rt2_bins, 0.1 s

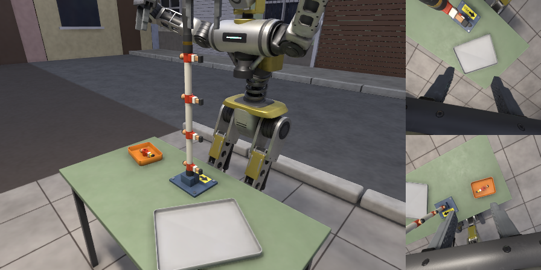R 344 -273 1212, 23 -5 -97, -17 -99 1, 55. L 381 129 1223, 1 0 -100, -47 88 -1, 62. Base. Camera 859 662 1224, -61 -68 -41, -75 67 1

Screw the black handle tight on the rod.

0 128 128 128 128 128 128 127 126 144 128 128 128 128 110 128 128 128
